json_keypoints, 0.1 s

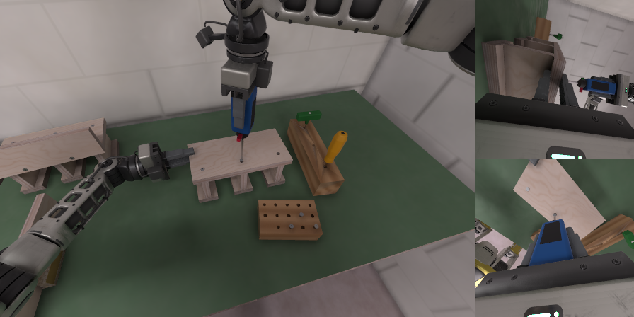R 461 -8 268, -1 2 -100, 95 -32 -1, 42. L 487 135 107, 31 -95 0, 0 0 100, 18. Base. Head 0 50. Camera 114 0 535, 65 1 -76, 1 -100 0
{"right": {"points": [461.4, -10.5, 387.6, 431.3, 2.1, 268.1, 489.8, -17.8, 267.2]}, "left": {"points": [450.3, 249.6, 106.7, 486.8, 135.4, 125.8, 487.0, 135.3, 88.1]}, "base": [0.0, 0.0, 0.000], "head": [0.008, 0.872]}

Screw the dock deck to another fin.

{"right": {"points": [463.9, -11.7, 364.9, 439.4, -2.3, 245.0, 487.6, -20.9, 244.8]}, "left": {"points": [450.1, 251.0, 102.6, 486.5, 136.6, 112.4, 486.5, 136.7, 92.0]}, "base": [-0.1, 0.0, 0.000], "head": [0.010, 0.872]}
